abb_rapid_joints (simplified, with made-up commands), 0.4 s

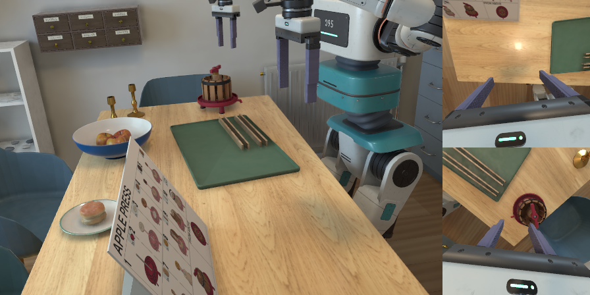R joints 63 103 -45 90 -84 108 -35, 285 -614 308, 1 -1 -100, 42 -91 1, 70. L joints 117 60 -90 101 108 -110 44, 420 320 356, 0 0 -100, 0 -100 0, 128. Torso joints 377. Base. Camera 863 1198 640, -25 -88 -40, -95 30 -6
T_ROB_R: MoveAbsJ [62.9,103.1,-45.1,90.3,-84.0,107.8,-34.6], v10, fine, tool0;
T_ROB_R: g_MoveTo 69.5;
T_ROB_L: MoveAbsJ [116.6,60.1,-90.4,100.7,108.0,-109.5,43.8], v10, fine, tool0;
T_ROB_L: g_MoveTo 128.0;
Set_torso [377.2];
Set_base [0.0,0.0,0.0];

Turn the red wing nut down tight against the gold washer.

T_ROB_R: MoveAbsJ [62.9,103.0,-45.0,90.2,-83.8,108.0,-34.6], v10, fine, tool0;
Set_base [-0.1,0.0,0.0];
